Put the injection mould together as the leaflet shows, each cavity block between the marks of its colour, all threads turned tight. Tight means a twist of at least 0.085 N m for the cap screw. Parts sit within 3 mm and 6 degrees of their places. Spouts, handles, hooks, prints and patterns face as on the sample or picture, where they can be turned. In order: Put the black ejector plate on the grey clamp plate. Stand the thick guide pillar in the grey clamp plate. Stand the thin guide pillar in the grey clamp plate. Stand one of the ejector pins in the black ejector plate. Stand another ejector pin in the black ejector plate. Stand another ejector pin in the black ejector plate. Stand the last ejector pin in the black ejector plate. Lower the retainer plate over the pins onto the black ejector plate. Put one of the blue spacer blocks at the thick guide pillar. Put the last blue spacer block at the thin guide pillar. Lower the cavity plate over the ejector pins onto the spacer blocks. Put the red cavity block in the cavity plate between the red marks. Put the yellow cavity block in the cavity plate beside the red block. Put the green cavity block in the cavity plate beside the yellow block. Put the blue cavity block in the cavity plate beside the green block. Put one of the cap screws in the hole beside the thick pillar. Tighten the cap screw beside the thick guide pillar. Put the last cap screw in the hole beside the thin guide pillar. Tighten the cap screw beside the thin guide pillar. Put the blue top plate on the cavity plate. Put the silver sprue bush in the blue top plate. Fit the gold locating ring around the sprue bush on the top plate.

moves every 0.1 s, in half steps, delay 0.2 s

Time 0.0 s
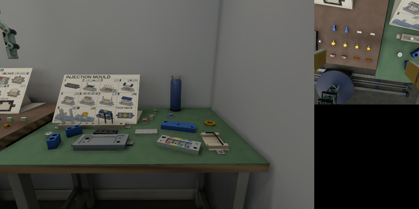C516 R342500404500600500600500499176e302342320

hold
B500498500
B500492500
B500483500
B500474500
B500467500
B499460501
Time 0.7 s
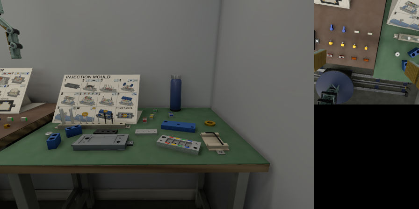C516 R346500404500600500600500499176e305342320

B499453501
B500446501
B500442500
B499438501
B499435501
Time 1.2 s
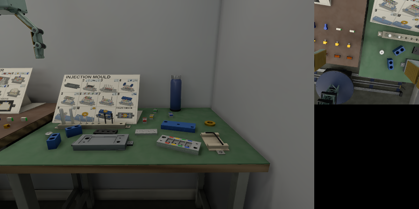C516 R370500404500600500600500500176e327342320

B500433501
B499432500
B499432501
B499433501
B499435501
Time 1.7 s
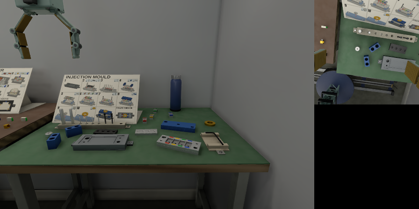C516 R408499403500600500600500500176e369342319

B499439500
B499444500
B500449501
B500455501
B499461500
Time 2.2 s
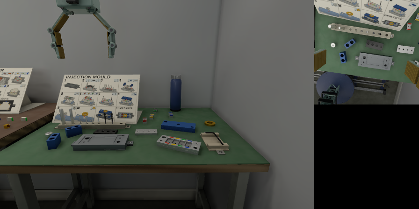C516 R437500403500600500600500500176e395343319

B499469500
B500477500
B500486500
B500494500
hold
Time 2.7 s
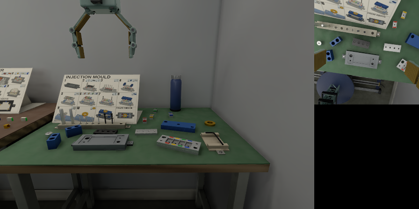C516 R454500403499600500600501500176e416343319

hold
hold
hold
hold
R496494499500516500460
R492496500500532500460
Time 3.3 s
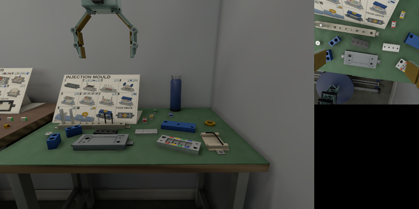C516 R454500403500600500600500500176e416342319

R485528497500540500460
R481568498500540500500
R479594498500538500460
R479598497500538500460
R483600498502538500460
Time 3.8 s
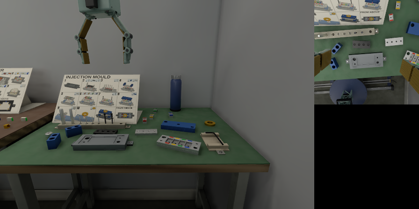C516 R451508403500600499595500470144e416346324

R485602499502538500460
R489600496502538500460
R489600498502540500460
R491602498502540500469
R493600497502538500500
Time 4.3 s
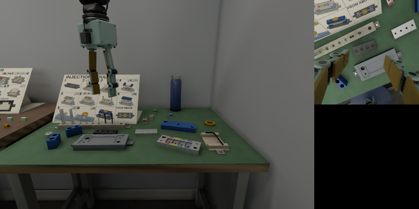C516 R447535402500600499579499438072e420359338

R496596499502538500500
R498586500502538500500
R498564500502538500500
R498542498502540500500
R500518500502552500500
